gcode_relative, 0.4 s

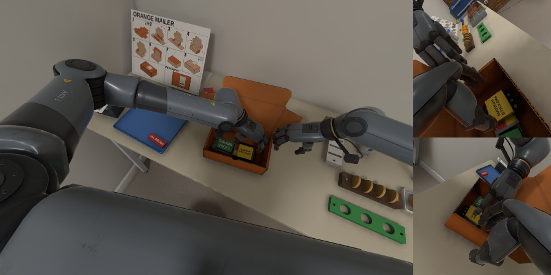R 432 -208 134, 0 0 -100, 16 99 0, 52, tips 16 13 124, 27 81 125, 6 81 125, -16 81 121. L 442 -78 90, 5 -3 -100, 11 99 -2, 68, tips 17 -4 123, 27 -88 125, 6 -89 125, -13 -40 67. Base. Camera 116 13 671, 49 10 -87, 21 -98 0

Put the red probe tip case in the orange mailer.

T2 G91 G1 X-2.1 Y62.5 Z15.2 A-0.1 B0.2 C11.7 S67.7
